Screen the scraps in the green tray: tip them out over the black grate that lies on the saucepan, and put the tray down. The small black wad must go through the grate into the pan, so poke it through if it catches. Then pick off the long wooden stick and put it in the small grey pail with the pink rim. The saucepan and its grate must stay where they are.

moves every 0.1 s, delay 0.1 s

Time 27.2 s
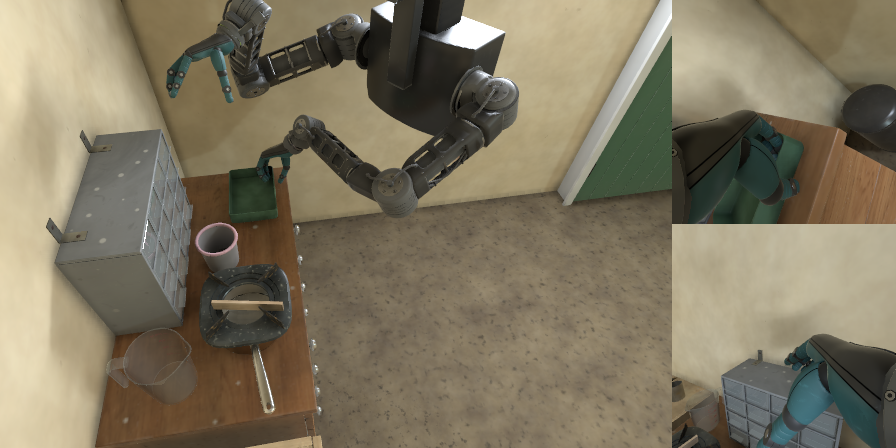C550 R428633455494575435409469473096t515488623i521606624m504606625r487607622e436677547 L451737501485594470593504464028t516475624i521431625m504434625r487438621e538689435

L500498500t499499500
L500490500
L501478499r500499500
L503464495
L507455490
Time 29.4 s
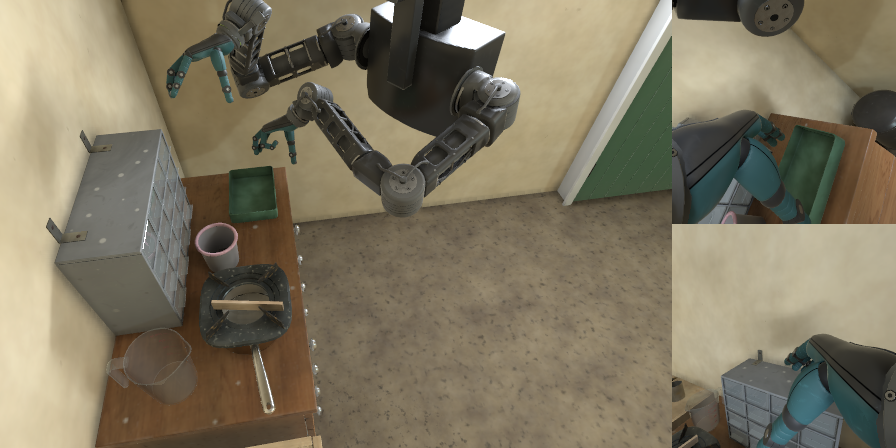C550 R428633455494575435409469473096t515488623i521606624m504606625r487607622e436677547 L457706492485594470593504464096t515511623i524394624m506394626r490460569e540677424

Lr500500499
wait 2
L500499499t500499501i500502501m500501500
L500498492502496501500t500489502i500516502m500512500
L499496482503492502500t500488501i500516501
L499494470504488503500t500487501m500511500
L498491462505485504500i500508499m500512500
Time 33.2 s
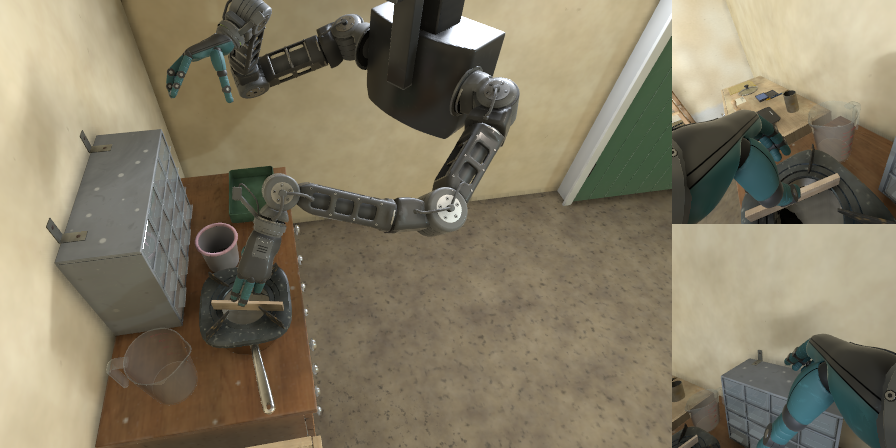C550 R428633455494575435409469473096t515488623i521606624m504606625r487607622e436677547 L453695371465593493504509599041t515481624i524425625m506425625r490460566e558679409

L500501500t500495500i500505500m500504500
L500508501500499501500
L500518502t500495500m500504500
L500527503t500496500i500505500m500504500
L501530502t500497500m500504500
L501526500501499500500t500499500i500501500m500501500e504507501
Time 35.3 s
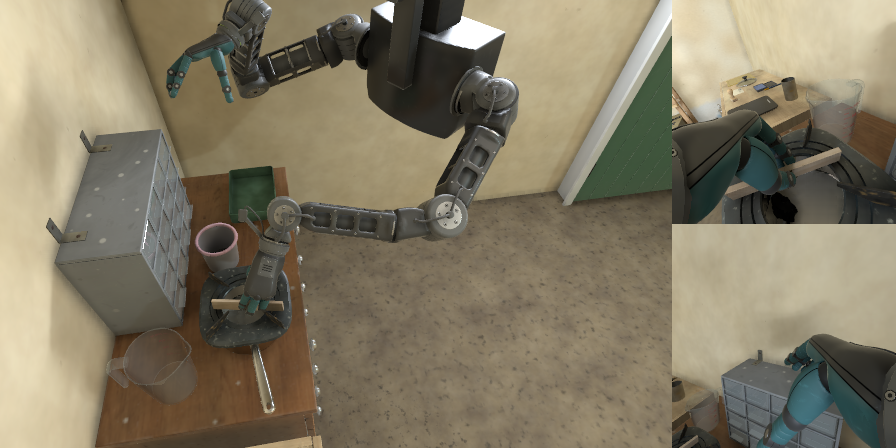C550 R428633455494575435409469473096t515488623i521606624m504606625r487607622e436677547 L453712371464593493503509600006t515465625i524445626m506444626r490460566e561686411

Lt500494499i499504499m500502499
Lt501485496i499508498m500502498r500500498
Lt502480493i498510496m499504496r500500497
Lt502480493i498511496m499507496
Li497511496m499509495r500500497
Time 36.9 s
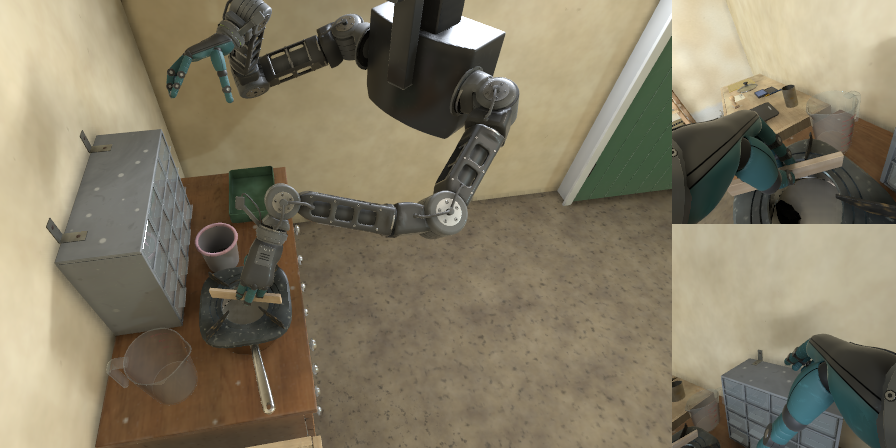C550 R428633455494575435409469473096t515488623i521606624m504606625r487607622e436677547 L453703372465593492504510599003t514464625i523447626m506445626r490458557e559681410

L489490519490513491500
L489493519490513490500
L489494519490513490500
L489494519490514490500e493489501
L489495519490514491500
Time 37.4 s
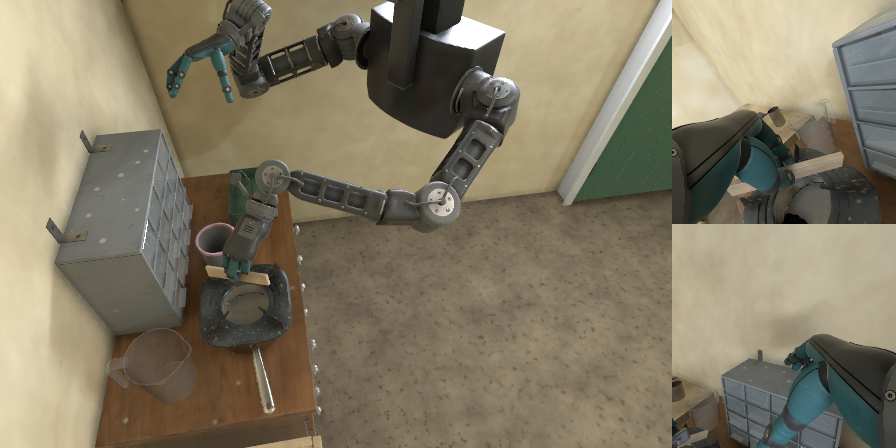C550 R428633455494575435409469473096t515488623i521606624m504606625r487607622e436677547 L447694381479596481531525592003t514464625i523447626m506445625r490458556e554676411

L489495519489513491500
L489496519490513490500
L489496519490514490500
L490496518490514491500
L490497519490513491500
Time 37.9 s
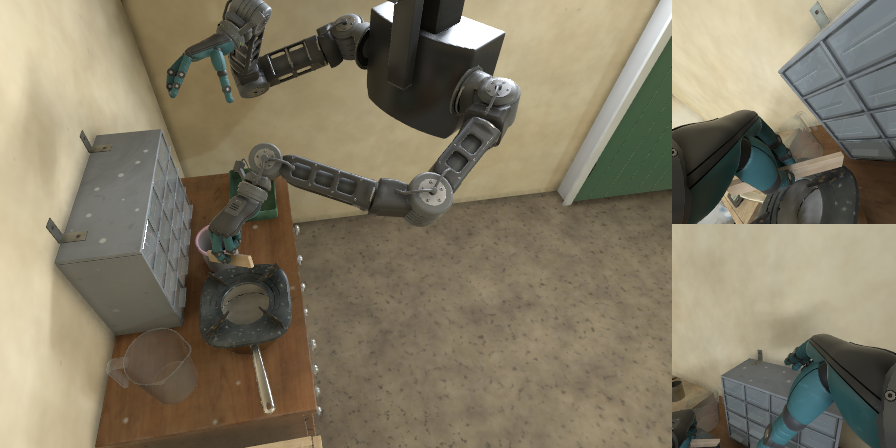C550 R428633455494575435409469473096t515488623i521606624m504606625r487607622e436677547 L442692391490594467558533575003t514464625i523447626m506445625r490458556e550672413

L490499519490513490500
L490499519490513490500
L490500519490513491500
L490501519490513491500
L490501519490514490500e493491504
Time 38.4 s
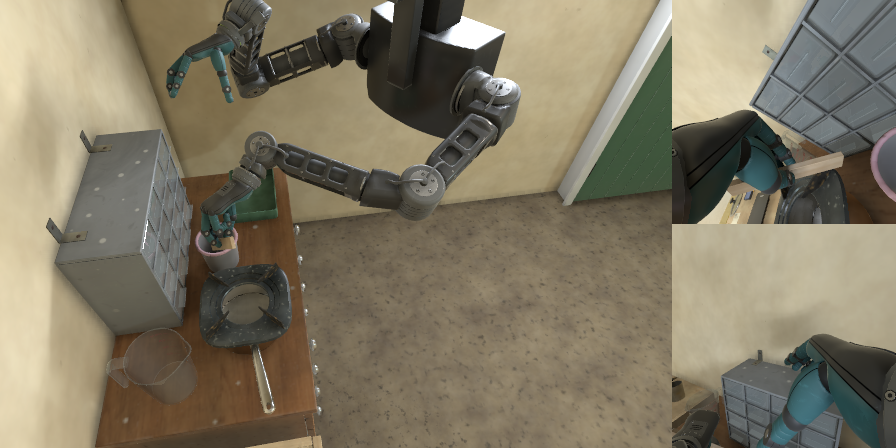C550 R428633455494575435409469473096t515488623i521606624m504606625r487607622e436677547 L436691400496587451579533551003t514464625i523447626m506445625r490458556e546669415

L490502519490514490500e493490504
L490503518489513491500t504481493m500508496r500499500
L490504519490513491500
L491504519490513490500
L491503519490514490500
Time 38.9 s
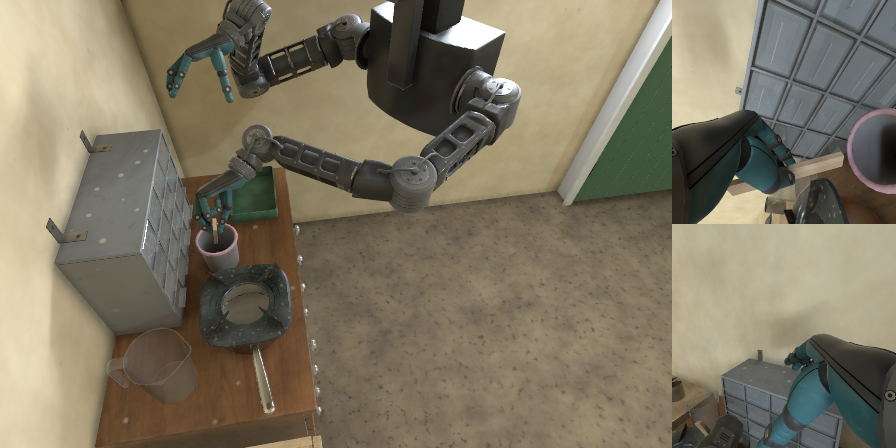C550 R428633455494575435409469473096t515488623i521606624m504606625r487607622e436677547 L431692410497576436594524523003t515464625i523447626m506445625r490457556e542665418

L491505519490514490500
L491506518490513491500
L492505516491512492500
L493503514492510493500
L495502510495507495500
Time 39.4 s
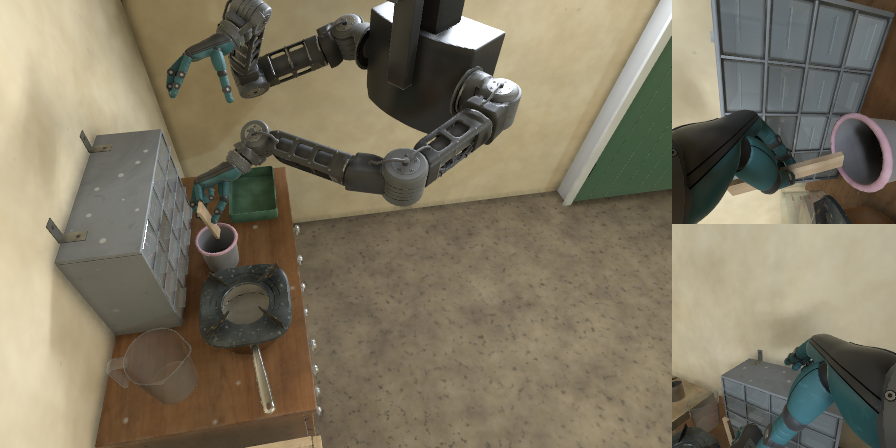C550 R428633455494575435409469473096t515488623i521606624m504606625r487607622e436677547 L426694419492564424600508496003t515464625i523447626m507445625r490457556e538664422

L497502507497504497500
hold
hold
hold
L499509499498501500500
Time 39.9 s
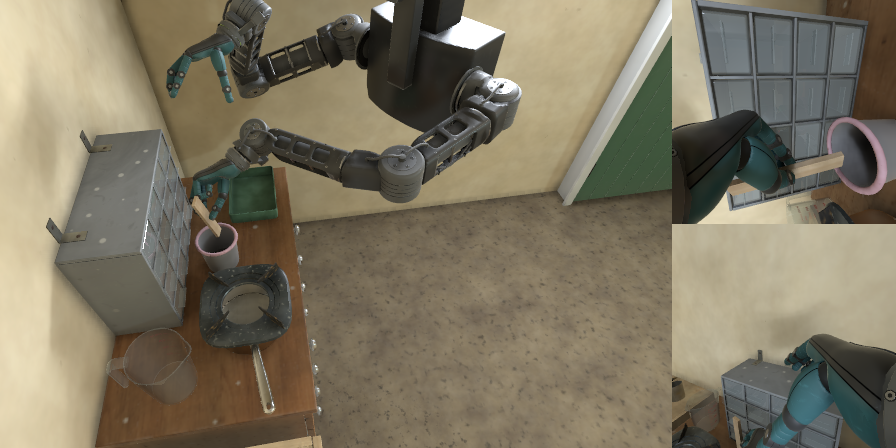C550 R428633455494575435409469473096t515488623i521606624m504606625r487607622e436677547 L424694422490560421599503489003t515464625i523447626m507445625r490457556e537663423

L499520498496501500500
L499533498496500500500e500513504
L500541499e498516506
L500540500499500501500e500516505
L500532500
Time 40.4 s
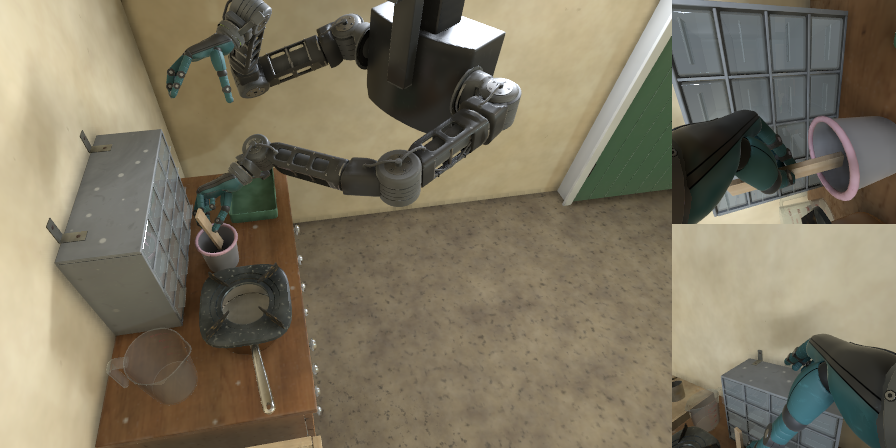C550 R428633455494575435409469473096t515488623i521606624m504606625r487607622e436677547 L424707421489556418599502489003t515464625i523447626m507445625r490457556e537668425

L500520500t505481493i497512495
L500512500
L500505500
hold
L500500500
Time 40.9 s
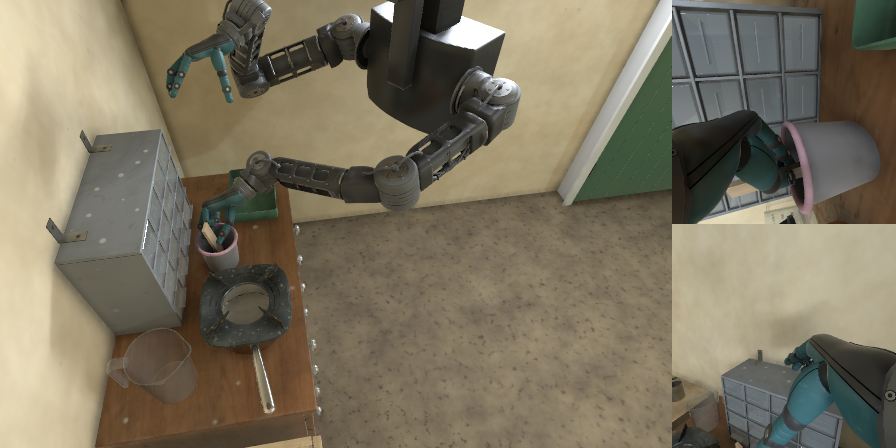C550 R428633455494575435409469473096t515488623i521606624m504606625r487607622e436677547 L424717421489556418599503488003t515464625i523447626m507446625r490457556e537673426

hold
Lt503486495i499510496m499506497
Lt501495499i500503499m500502499
Lt500501500i499499500m500499500
Lt500503500i499497500m500497500
Lt500504500i500495500m500495500
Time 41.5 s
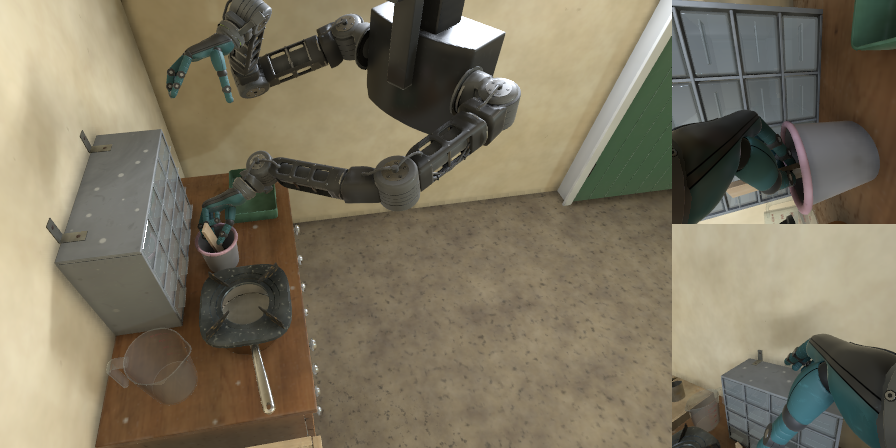C550 R428633455494575435409469473096t515488623i521606624m504606625r487607622e436677547 L424717421489556418599503488004t515465625i524447626m507445626r490457556e537673426

Lt500510499i501485500m500489500r500502504
Lt500506500i500489500m500491500r500503506
Lt500503500i500494499m500495500r500503507
Lt500499500r500501506
hold
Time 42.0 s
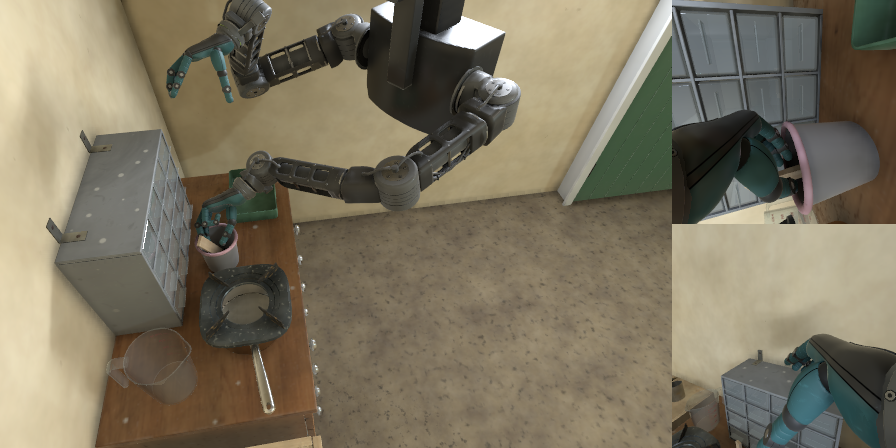C550 R428633455494575435409469473096t515488623i521606624m504606625r487607622e436677547 L424717421489556418599503488025t515474625i523434626m507434625r490460562e537673426

L500499501t500502500i501498500m500497500
L501496504
L501491509m500498500r500500501
L502483516i500499500
L504475523t500505500i500495500m500495500
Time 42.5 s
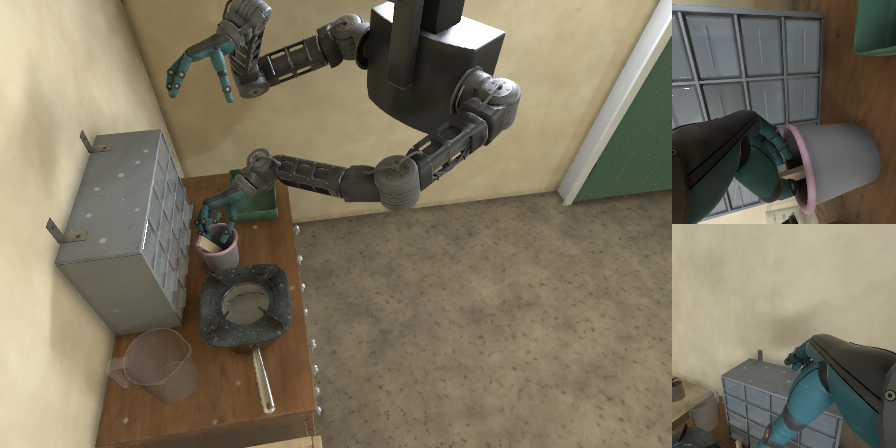C550 R428633455494575435409469473096t515488623i521606624m504606625r487607622e436677547 L424715423489556418599503488028t515475625i524432625m507432626r490460565e537672426

L508468526t500517500i500483500m500483500
L512463526t500520500i500480500m500480500e498483497
L515460526e499480496
L516460526
L515464523
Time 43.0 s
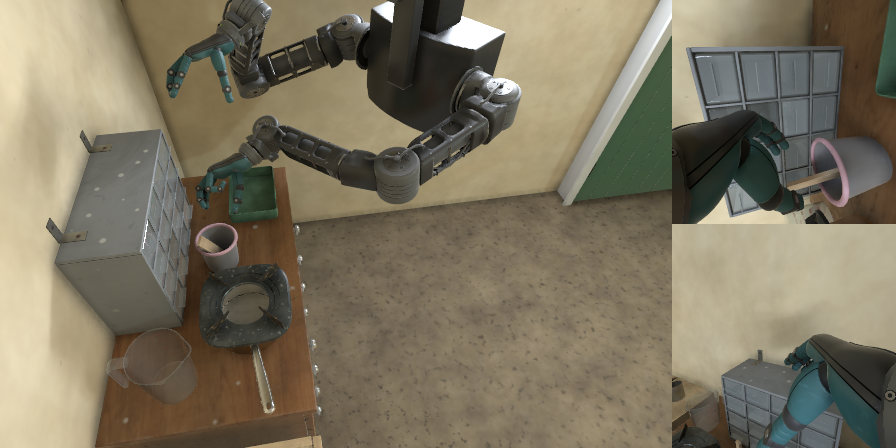C550 R428633455494575435409469473096t515488623i521606624m504606625r487607622e436677547 L429698436488556418599503488066t515493625i524413626m507412626r490460566e536665425

L513470519
L509479513
L505487508
L502494504
hold
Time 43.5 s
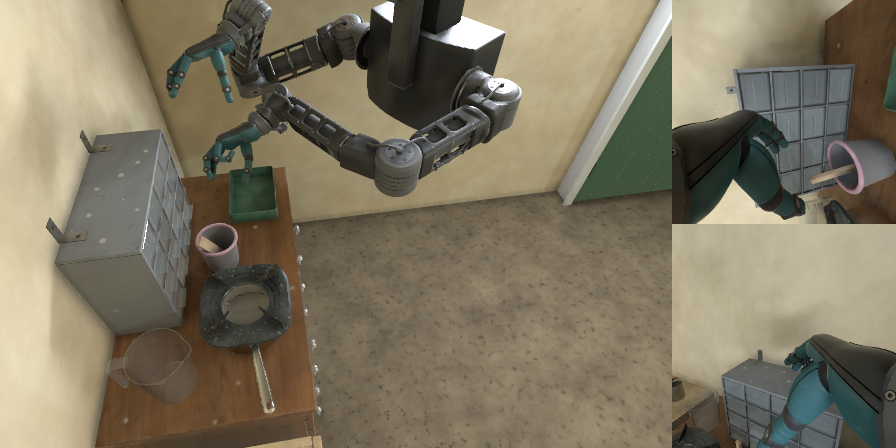C550 R428633455494575435409469473096t515488623i521606624m504606625r487607622e436677547 L435684445488556418599503488070t515496625i524411625m507411626r490460566e535660425

hold
hold
hold
hold
hold
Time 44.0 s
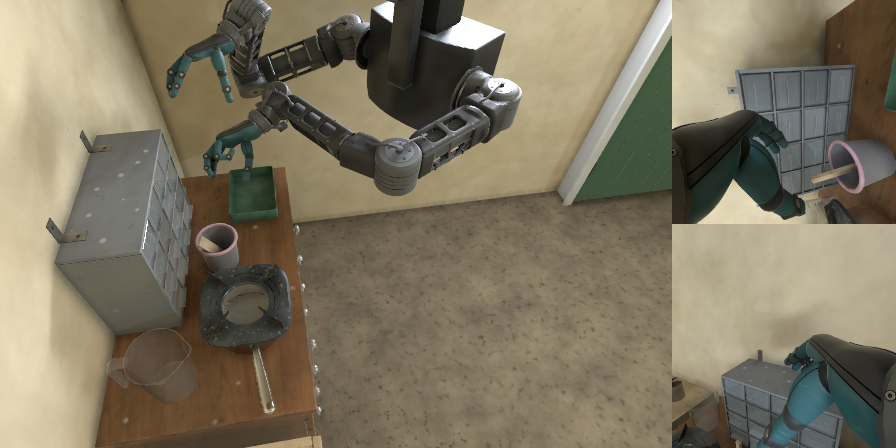C550 R428633455494575435409469473096t515488623i521606624m504606625r487607622e436677547 L435683446489556418599503488070t515496625i524411625m507411626r490460566e535659425

hold
hold
hold
